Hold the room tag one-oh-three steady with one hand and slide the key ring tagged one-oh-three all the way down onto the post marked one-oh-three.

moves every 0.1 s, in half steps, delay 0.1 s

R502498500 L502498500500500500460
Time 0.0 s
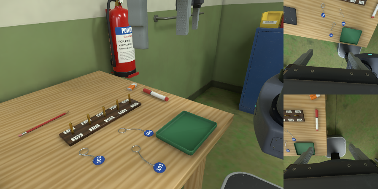C527 R541524420500600500562500578110e617457435 L507514321500600500562500578110e584448303

L492508505500506500460
L475526512500514500460
L453544519500522500500
L436560523500530502460
L428570527500536502460
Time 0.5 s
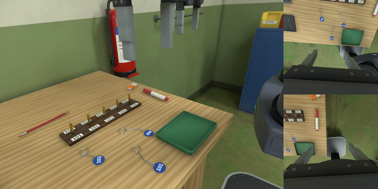C527 R541524420500600500562500578110e617457435 L500521324500600500571500570074e577448305

L428574527500538502470
L426576529500538502500
L426578529500538502500
L428578527500538500500
L432578525500538502500
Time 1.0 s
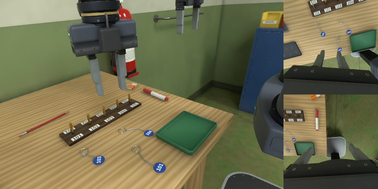C527 R540524420500600500562500578110e617457435 L480541331501600499591500542037e553454311

L434582525502538502500
L434584525502538502500
L436588523500538502500
L442590522500536502500
L453588519500534502500
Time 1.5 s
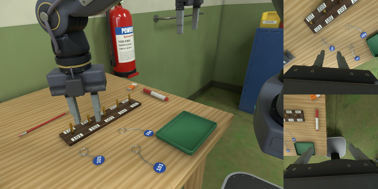C527 R540524420500600500562500578110e617457435 L464561337501600500599499512037e532469318

L465578514500532502500
L479560507500524502500
L490544503500516502500
L498526502500510502500
L502510502
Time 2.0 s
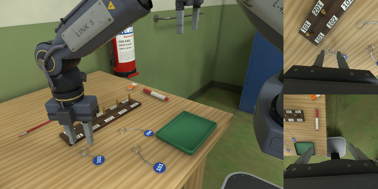C527 R540524420500600500562500578110e617457435 L455582340500600499599500486037e520483320

hold
hold
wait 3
L504496500
hold
hold
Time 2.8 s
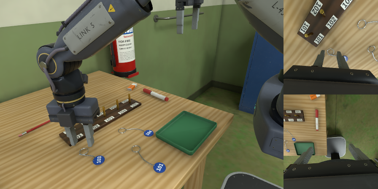C527 R540524420500600500562500578110e617457435 L455582341500600500599500485037e520483320

hold
L502508498
L500518496
L500522496
L500520498
L502516500
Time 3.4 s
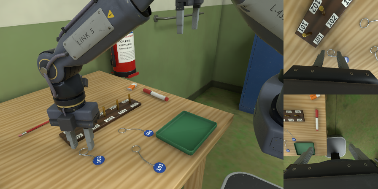C527 R540524420500600500562500578110e617457435 L455585340500600500599500485037e518485320

L502510500
hold
hold
L504498500500500500483
hold
L504500502
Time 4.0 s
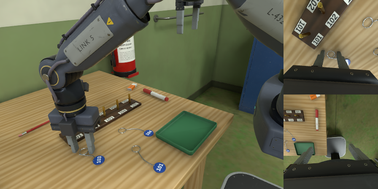C527 R541524420500600500562500578110e617457435 L455588340500600500599500485037e518486321

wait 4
L502500500500500500494
hold
hold
R491512483504496506460 L506486498
R479526464505494514460 L510470499
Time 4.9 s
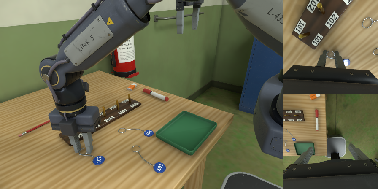C527 R540525420500600500562500578110e617457435 L455588340500600500599500485024e518486321

R466540445509490521460 L512452497500490500500
R457548435510486527500 L516440495500478500500
R449552428512486529500 L517436493500472500500
R447552430512486531500 L519436493500470500500
R445554430512484531500 L518436495500468500500
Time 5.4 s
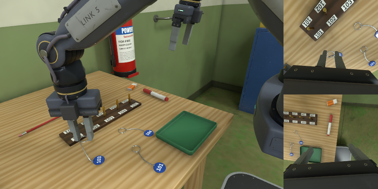C527 R529537404479597508553504585103e612457428 L458575339500600500600500501024e523478319

R445554430512484531460 L518438497500468500500
R445552432512486531462 L518442505500468500500
R443552432512486531500 L519444519500468500500
R440550436512486529500 L520458534500470500500
R437552435512486531500e456536419 L518470549500470498500
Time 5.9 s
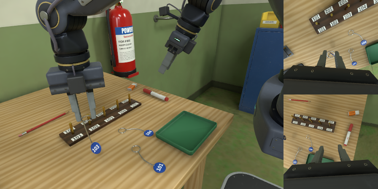C527 R513551386453587514540507592043e602461413 L462560341499600500596501530024e531469320

R434552437512486531500 L514484557500470498500
R434552441512484531500 L514490561500468500500
R430552443512484531500 L515494563500468500500
R428550449512486531500 L515494563500468500500
R431544461512488527500 L512496557500472500500
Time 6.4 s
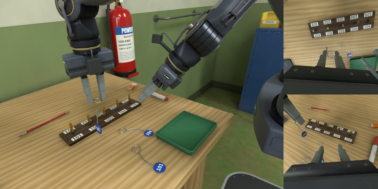C527 R495565371430570515526505597043e592473389 L466557356500600500583500555024e532467327

R434538469510488525500 L510496551500476500500
R443528482509490521500 L511496545500484500500
R453520489507492519500 L511496541
R466512496503494514500 L508496533
R478508500503496508500 L506496525
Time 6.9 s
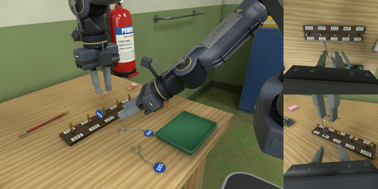C527 R479574365418555514517500599043e587490371 L468556368500600500574500567024e532467334

R490502501502498504500
L504498504
hold
hold
hold
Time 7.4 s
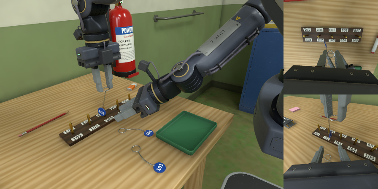C527 R477575365416553513515500599043e586494369 L468556370500600500574500567024e532468335

hold
R502496502
R504496504
R504496502
hold
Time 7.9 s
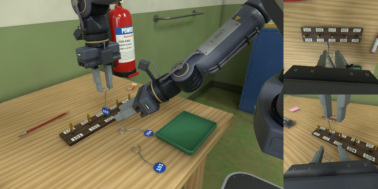C527 R477575365416553513515500599043e586494369 L468556370500600500574500567024e532468335

hold
hold
hold
hold
hold
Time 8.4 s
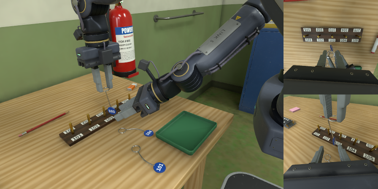C527 R477575365416553513515500599043e586494369 L468556370500600500574500567024e532468335

hold
hold
hold
hold
hold
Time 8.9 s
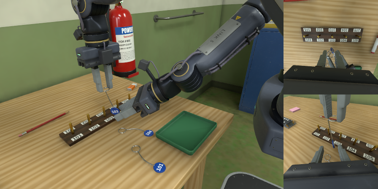C527 R477575365416553513515500599043e586494369 L468556370500600500574500567024e532468335

hold
hold
hold
hold
hold
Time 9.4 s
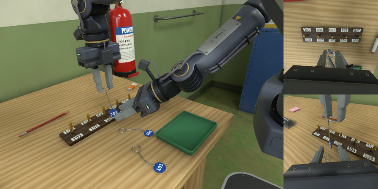C527 R477575365416553513515500599043e586494369 L468556370500600500574500567024e532468335

hold
hold
hold
hold
hold
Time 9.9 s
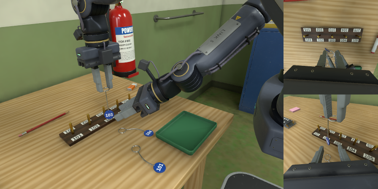C527 R477575365416553513515500599043e586494369 L468556370500600500574500567024e532468335

hold
hold
hold
hold
hold
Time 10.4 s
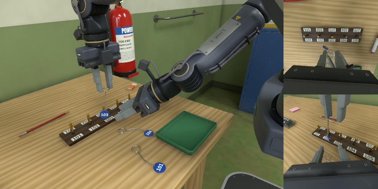C527 R477575365416553513515500599043e586494369 L468556370500600500574500567024e532468335

hold
hold
hold
hold
hold
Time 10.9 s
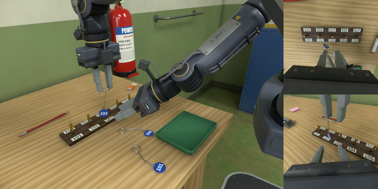C527 R477575365416553513515500599043e586494369 L468556370500600500574500567024e532468335

hold
hold
hold
hold
hold
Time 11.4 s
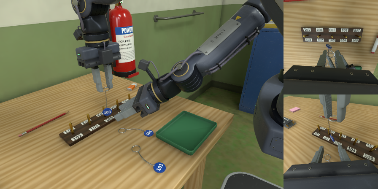C527 R477575365416553513515500599043e586494369 L468556370500600500574500567024e532468335

hold
hold
hold
hold
hold
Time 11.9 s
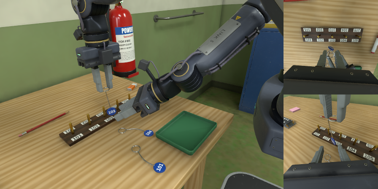C527 R477575365416553513515500599043e586494369 L468556370500600500574500567024e532468335

hold
hold
hold
hold
hold
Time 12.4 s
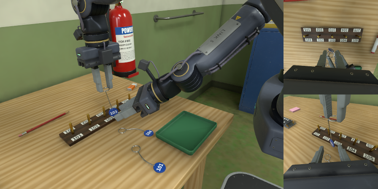C527 R477575365416553513515500599043e586494369 L468556370500600500574500567024e532468335

hold
hold
hold
hold
hold
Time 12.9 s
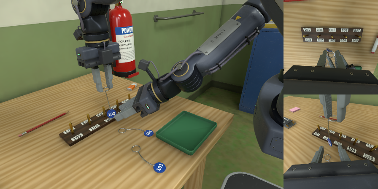C527 R477575365416553513515500599043e586494369 L468556370500600500574500567024e532468335

hold
hold
hold
hold
hold
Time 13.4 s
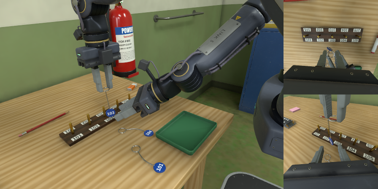C527 R477575365416553513515500599043e586494369 L468556370500600500574500567024e532468335

hold
hold
hold
hold
hold
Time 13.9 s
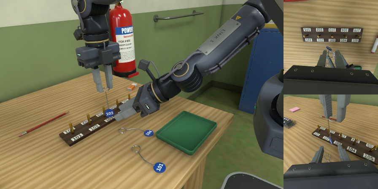C527 R477575365416553513515500599043e586494369 L468556370500600500574500567024e532468335

hold
R490500503
R478502504
R468506506500500502500
R466504506
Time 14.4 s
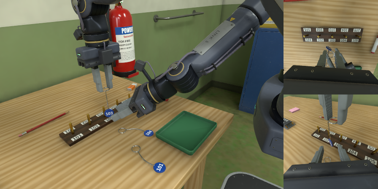C527 R474575366416553513515500599043e584496371 L468556370500600500574500567024e532468335

R472500504
R482498503
R494498502
hold
hold
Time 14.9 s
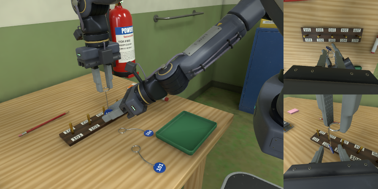C527 R468576367416552513515500599043e580501375 L468556370500600500574500567024e532468335

hold
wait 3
R504498498
hold
hold
hold
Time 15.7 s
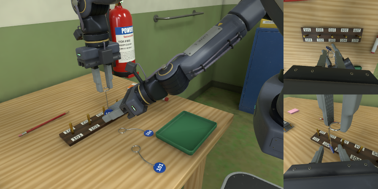C527 R468576366416552513515500599043e580501375 L468556370500600500574500567024e532468335

R502498502500500500460
R502498502500500500460
R502498500500500500460
hold
R504498500500500500462
hold
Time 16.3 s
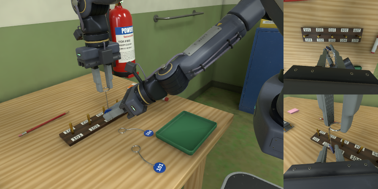C527 R468576366416552513515500599016e580501375 L468556370500600500574500567024e532468335

hold
hold
hold
hold
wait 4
R508502505498500496500 L497508510
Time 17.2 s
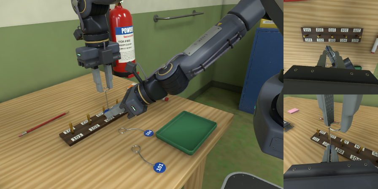C527 R468576366416552513515500599002e580501375 L468556370500600500574500567024e532468335

R511508509497500492500 L489522517500502502500
R515516513495502488500 L482538527500506502500
R517522513493502483500 L480548529500508502500
R515526511491502481500 L482556527500508500500
R513526509491502481500 L484558523500506500500
